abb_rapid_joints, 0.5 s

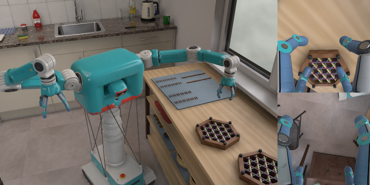R joints 169 108 -128 110 120 -115 -1, 304 -446 344, 0 0 -100, 83 56 0, 126, tips 0 -73 123, 72 0 123, 0 72 123, -72 0 123. L joints 85 69 -66 58 -86 98 80, 567 487 167, 1 -1 -100, 30 95 -1, 75, tips 0 45 123, 44 0 123, 0 -44 123, -44 0 123. Torso joints 314. Base. Camera 1308 -701 974, -70 51 -51, 60 80 -3
T_ROB_R: MoveAbsJ [168.7,107.9,-128.2,109.9,120.2,-115.2,-0.9], vmax, fine, tool0;
T_ROB_R: g_MoveTo 126.1;
T_ROB_R: Set_thumb [0.0,-72.6,123.2];
T_ROB_R: Set_index [72.4,0.0,123.3];
T_ROB_R: Set_middle [0.0,72.4,123.3];
T_ROB_R: Set_ring [-72.4,0.0,123.3];
T_ROB_L: MoveAbsJ [84.8,69.0,-65.8,57.8,-86.4,97.9,80.4], vmax, fine, tool0;
T_ROB_L: g_MoveTo 74.9;
T_ROB_L: Set_thumb [0.0,44.6,123.2];
T_ROB_L: Set_index [44.0,0.0,123.0];
T_ROB_L: Set_middle [0.0,-43.7,123.2];
T_ROB_L: Set_ring [-43.8,0.0,123.0];
Set_torso [314.3];
Set_base [0.0,0.0,0.0];

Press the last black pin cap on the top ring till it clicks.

Stop;
